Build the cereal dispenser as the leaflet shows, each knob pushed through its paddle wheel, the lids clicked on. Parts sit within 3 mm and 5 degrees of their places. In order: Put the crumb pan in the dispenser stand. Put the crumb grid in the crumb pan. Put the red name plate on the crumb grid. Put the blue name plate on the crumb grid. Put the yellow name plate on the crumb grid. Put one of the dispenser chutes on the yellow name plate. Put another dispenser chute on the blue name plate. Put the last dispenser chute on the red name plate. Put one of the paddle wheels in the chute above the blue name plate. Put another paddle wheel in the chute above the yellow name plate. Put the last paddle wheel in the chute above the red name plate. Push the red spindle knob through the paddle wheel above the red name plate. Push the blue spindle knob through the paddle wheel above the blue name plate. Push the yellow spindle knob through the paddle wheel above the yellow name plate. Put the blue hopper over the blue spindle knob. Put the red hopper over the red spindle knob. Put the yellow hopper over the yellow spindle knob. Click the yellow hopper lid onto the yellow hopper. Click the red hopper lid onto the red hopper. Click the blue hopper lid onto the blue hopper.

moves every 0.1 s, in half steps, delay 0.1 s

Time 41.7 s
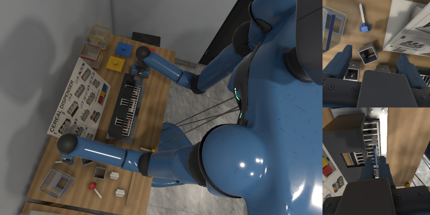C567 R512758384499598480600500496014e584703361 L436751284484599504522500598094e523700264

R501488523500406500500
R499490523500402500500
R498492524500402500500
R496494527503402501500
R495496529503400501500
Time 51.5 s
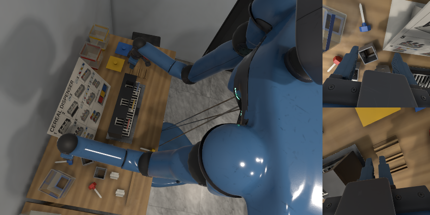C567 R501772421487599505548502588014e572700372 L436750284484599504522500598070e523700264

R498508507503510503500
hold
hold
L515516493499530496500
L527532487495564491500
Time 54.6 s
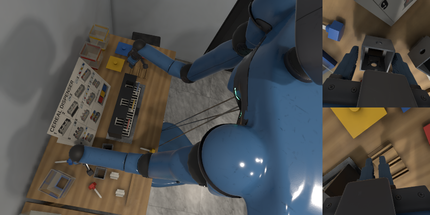C567 R501776425486598510559501581014e572700373 L448783277500600500594500535070e523700263

L500500500500500500460
L500498500500500500490
L500494500500500500490
L500470500500500500490
L502450499
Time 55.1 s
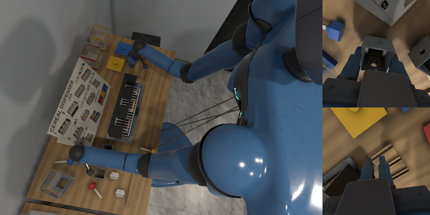C567 R501776425486598510559500581014e572700373 L448782277500600500594500535055e524700263

L502462499
hold
hold
hold
hold
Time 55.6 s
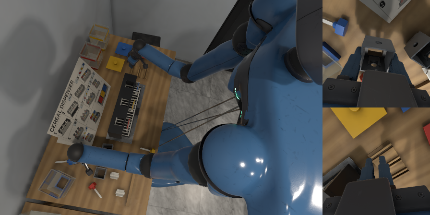C567 R501775425486598510559501581014e572700373 L448776277500600500594500535055e525701263

hold
hold
L515474525500488500500
L527446550500476500500
L538430568500468500500
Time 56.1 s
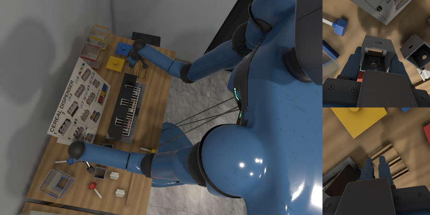C567 R501775425486598510559500581014e572700373 L451770282499600500590501543055e529701263

L543422576500462500500
L546420580499462498500
L545422582501462497500
L546432588501462497500
L551446595501464497500
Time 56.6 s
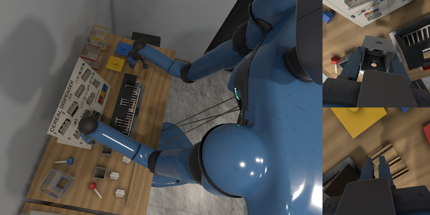C567 R501775425486598510559500581014e572700373 L463750304499600499569501572055e533702267

L555464602502464499500
L557478605502464499500
L559486607502466499500
L562492608500466500500
L564496607499466498500
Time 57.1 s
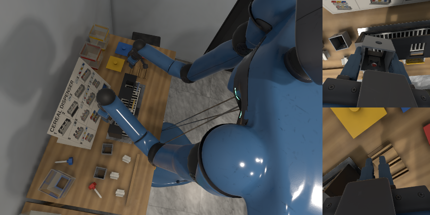C567 R501775425486598510559500581014e572700373 L477744330499600500544501590055e533701274

L564500601501468497500
L555506587502474499500
L545514569502480499500
L529526543502486499500
L516534522502492499500
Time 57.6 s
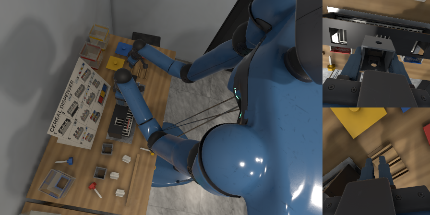C567 R501776425486598510559501581014e572700373 L492746354500600499521501598055e533698285

L505524509
hold
hold
hold
L502504499
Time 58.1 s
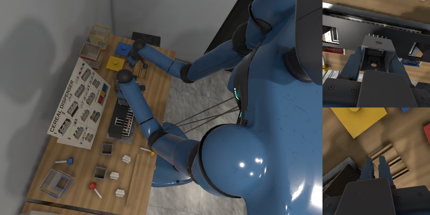C567 R501776425486598510559501581014e572700373 L493750355500600500519500598055e533698286

L502510499
L500518500
L500524500
L500524500
L500522500
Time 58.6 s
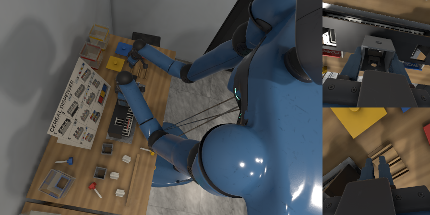C567 R501776425486598510559501581014e572700373 L493755355500600500519500598055e533698286

L500514500
hold
hold
L500500500
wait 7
L500500500500500500515
hold
hold
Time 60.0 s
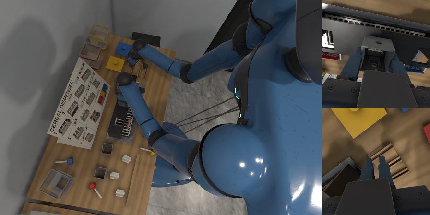C567 R501775425486598510559501581014e572700373 L493757355500600500519500598055e533698286

hold
hold
hold
R507500502500502500500 L502492499
R534500512500508500500 L502464499
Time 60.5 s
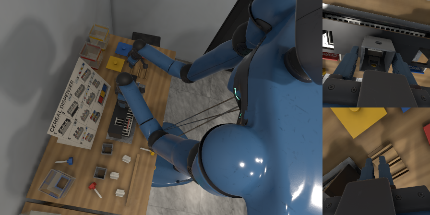C567 R501776425486598510559501581014e572700373 L493757355500600500519500598070e533698286

R560498522500514500500 L501440496
R580498530500520500500 L495444479
R587500532500522500500 L490462457497498499500
R572500526502518499500 L481480426497494499500
R551500519502512499500 L472496404497494499500
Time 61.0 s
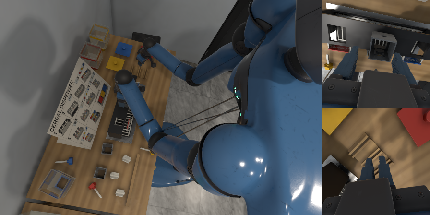C567 R517775431487598511570501571014e581702369 L492745351500600500518500598070e534699284

R524500509 L465518389497494499500
L461534384499494498500
L463544384500492500500
L466546387500492500500
L466550387499492503500
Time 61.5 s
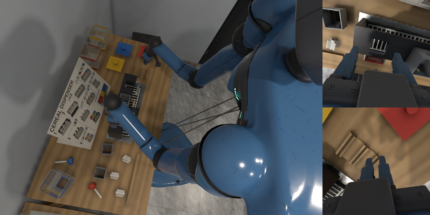C567 R524776434488598513574500568014e584703368 L483751321502600500512500599070e540703267

L467552391499492503500
L473554401501494502500
L477556419501494502500
L485560450499496503500
L494554475
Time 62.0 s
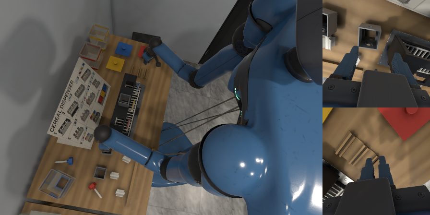C567 R524775434488598513574500568014e584703368 L475765293501600501505499600070e546704259

L497532491
hold
hold
hold
L500518500500498500500
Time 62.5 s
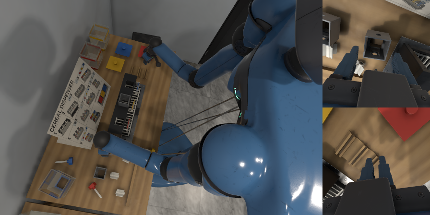C567 R524776434488598513574500568014e584703368 L474772290500600500505500600070e547704259

L500536500
L500536500
L500530500
L500528500
L500526500
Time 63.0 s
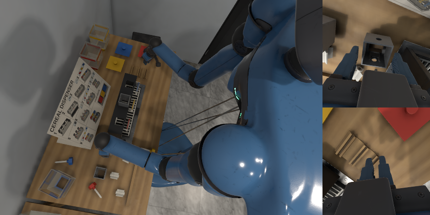C567 R524776434488598513574500568014e584703368 L474781290500600500504500600070e545704260

L500514500
hold
L500500500
hold
L500500500500500500460
L500498500500500500460
L500498500500500500460
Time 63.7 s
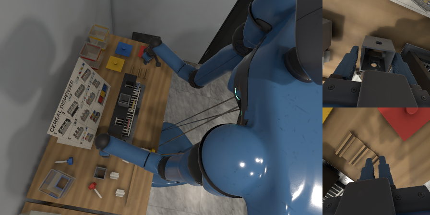C567 R524776434488598513574500568014e584703368 L473784290500600500504500600070e544704260

hold
L502500499500500500460
L502500499500500500490
L500494500500500500490
L495468504500500500490
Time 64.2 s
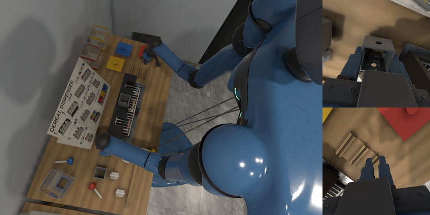C567 R524776434488598513574500568014e584703368 L474783290500600500504500600055e545704260

L485438511500502500500
L464424525500506500500
L444422540500508500500
R500500500 L440420560500508500500
L447420579500508500500
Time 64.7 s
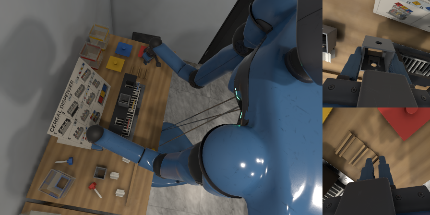C567 R524775434488598513574500568014e584703368 L463763299500600500509500600055e535703265

L469428597500506500500
L495440609500504500500
L518452614
L533460618500502500500
L538464618
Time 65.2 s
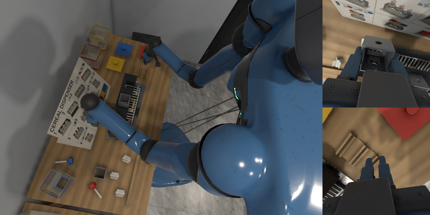C567 R524776434488598513574500568014e584703368 L461749326500600499513501599055e525699276

L538466618502502499500
L538466618502504499500
L540466617502504499500
L547470615502504499500
L557478612502504499500
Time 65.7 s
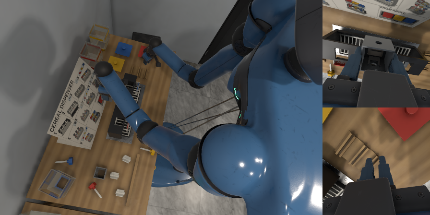C567 R524776434488598513574500568014e584703368 L474739362500600500516501599055e521690298

L572496600502504499500
L586514587500504500500
L587528564
L575536542502502499500
L549546521
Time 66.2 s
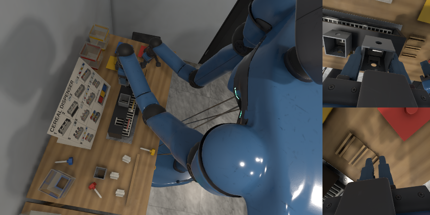C567 R524776434488598513574500568014e584703368 L496743384500600499519501598055e527684310

L524548509
L507530502
hold
hold
hold
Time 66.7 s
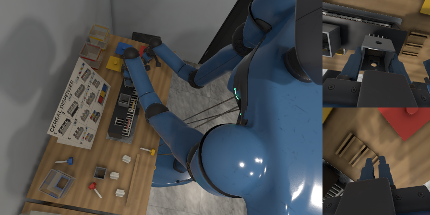C567 R524776434488598513574500568014e584703368 L499750385500600500519500598055e528684311

L500504500
L500508500
L499516498
L499522498
L500524500
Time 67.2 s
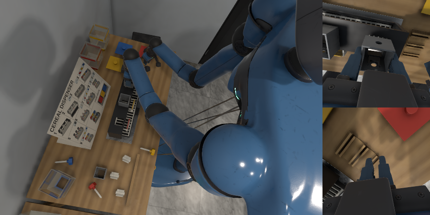C567 R524776434488598513574500568014e584703368 L499754385500600500519500598055e528684311

L500522500
L500514500
hold
hold
L500500500500500500515
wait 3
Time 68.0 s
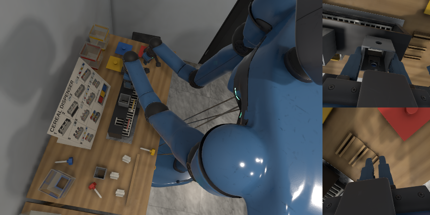C567 R524776434488598513574500568014e584703368 L499757385500600500519500598055e528683312

hold
hold
L500494500
L500466500
L501440496
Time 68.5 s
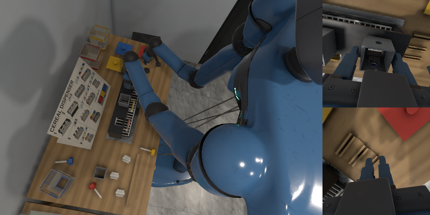C567 R524776434488598513574500568014e584703368 L499755385500600500519500598070e528684311

L497442478
L490456453499500498500
L482462422
L475468394
L474484378
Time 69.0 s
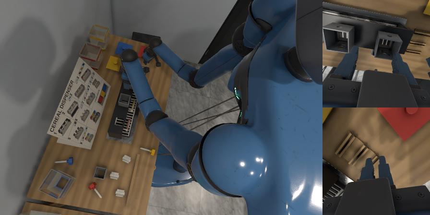C567 R524776434488598513574500568014e584703368 L496742375501600500519499598070e529690302

L474498372496502501500
L471510370
L467518372
L467522372
L466526374
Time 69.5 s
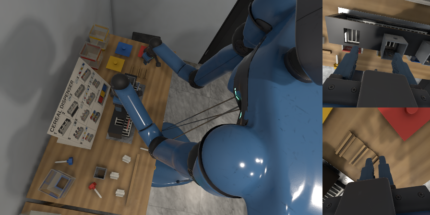C567 R524776434488598513574500568014e584703368 L487743337500600500520500598070e536702274

L466528374
L468530374500500500500
L468532374
L470536375
L471538377
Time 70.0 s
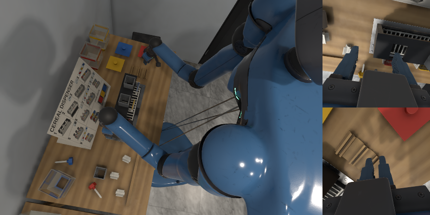C567 R524776434488598513574500568014e584703368 L479750306501600501520499598070e544704262

L471540377498498501500
L470542375
L472542379
L476542392498498501500
L478544410
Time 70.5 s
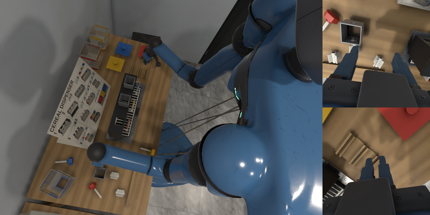C567 R524776434488598513574500568014e584703368 L470762270501600501519499598070e548704258

L486550441
L494552468
L497534486
hold
L500500500
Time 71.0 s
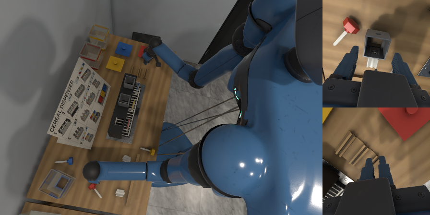C567 R524776434488598513574500568014e584703368 L467772258501600500518500598070e546704258

hold
L500502500
L500518500
L498534501501502502500
L498536501
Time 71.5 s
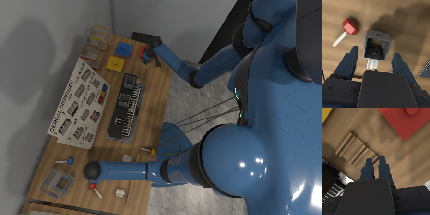C567 R524776434488598513574500568014e584703368 L467775259500600500518500598070e546704258

L500530500
L500528500
L500526500
L500514500
hold
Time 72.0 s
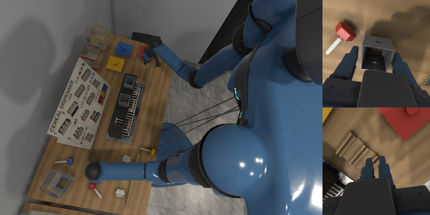C567 R524776434488598513574500568014e584703368 L467784259500600500519500598070e544704258

hold
L502500499500500500460
L502500499500500500460
L500500500500500500460
hold
L500498500500500500460
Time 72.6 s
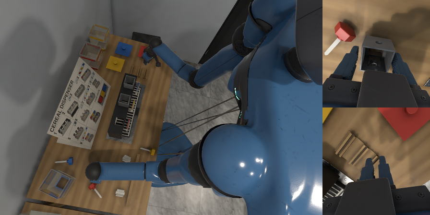C567 R524776434488598513574500568014e584703368 L467784259500600500519500598063e545704258

L500498500500500500490
L501494502500500500490
L503470508500500500490
L506442517
L512434540
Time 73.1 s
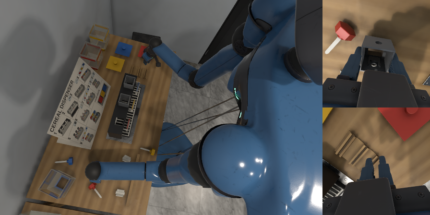C567 R524776434488598513574500568014e584703368 L467779260500600500519500598055e547704258

L518436566
L522432583
L526430595
L528430600
L530432602
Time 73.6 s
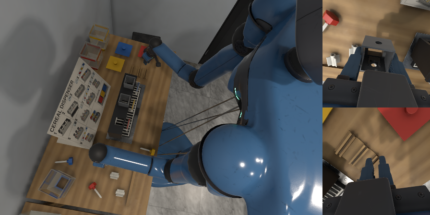C567 R524776434488598513574500568014e584703368 L472762278499600500519500598055e550704258

L531436604
L534444607
L535456611
L536470612
L532490601
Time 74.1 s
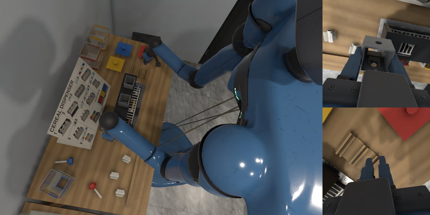C567 R524775434488598513574500568014e584703368 L481746307499600500519500598055e545704261

L526506582
L516524554500498500500
L509534527
L503526509
hold
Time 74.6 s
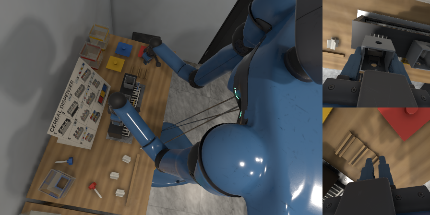C567 R524776434488598513574500568014e584703368 L487749326499600499518501598055e541703268

hold
hold
L502502499502502499500
L502508499
L500516500501502497500
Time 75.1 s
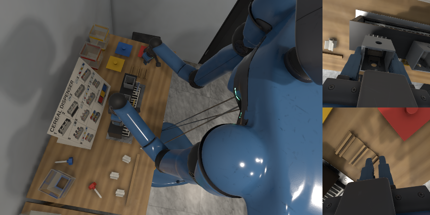C567 R524776434488598513574500568014e584703368 L487750326500600500519500598055e541703267

L500524500
L500526500500500500500
L502524499
L502514499
hold
